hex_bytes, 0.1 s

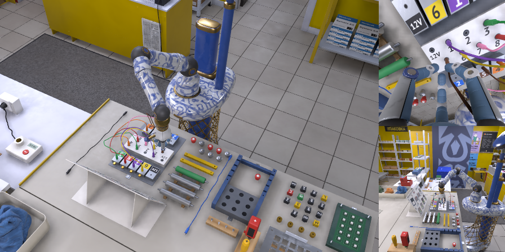R -79 1433 1217, -1 100 6, -11 -6 99, 15, tips 0 -15 147, 13 8 147, -13 7 147. Base. Camera 2382, 3 72 69, 100 -4 0

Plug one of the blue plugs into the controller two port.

7ED7947178597FF83DE51800800800800800800800800800800800800
